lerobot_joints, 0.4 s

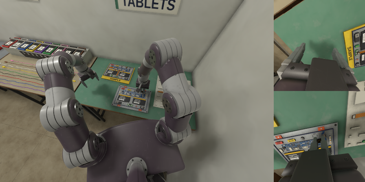R joints -8 21 30 104 -1 26 35, 405 -144 51, -1 -1 -100, -43 -90 1, 14. L joints 6 39 19 71 0 50 23, 546 243 87, 1 0 -100, 50 -87 1, 94. Torso joints 678. Base. Camera 10 -14 719, 51 -11 -85, -21 -98 0
{"right_j1.pos": -7.8, "right_j2.pos": 20.6, "right_j3.pos": 29.6, "right_j4.pos": 104.4, "right_j5.pos": -1.4, "right_j6.pos": 25.8, "right_j7.pos": 34.9, "right_grip.pos": 15, "left_j1.pos": 6.4, "left_j2.pos": 39.4, "left_j3.pos": 19.1, "left_j4.pos": 71.0, "left_j5.pos": 0.3, "left_j6.pos": 49.8, "left_j7.pos": 23.2, "left_grip.pos": 100, "t1.pos": 678.1, "forward.pos": 0.0, "left.pos": 0.0, "turn_left.pos": 0.0}

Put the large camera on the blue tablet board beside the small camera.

{"right_j1.pos": -9.0, "right_j2.pos": 24.4, "right_j3.pos": 29.5, "right_j4.pos": 100.7, "right_j5.pos": -0.8, "right_j6.pos": 25.4, "right_j7.pos": 35.5, "right_grip.pos": 9, "left_j1.pos": 6.4, "left_j2.pos": 39.4, "left_j3.pos": 19.1, "left_j4.pos": 71.0, "left_j5.pos": 0.4, "left_j6.pos": 49.9, "left_j7.pos": 23.1, "left_grip.pos": 100, "t1.pos": 678.1, "forward.pos": 0.0, "left.pos": 0.0, "turn_left.pos": 0.0}
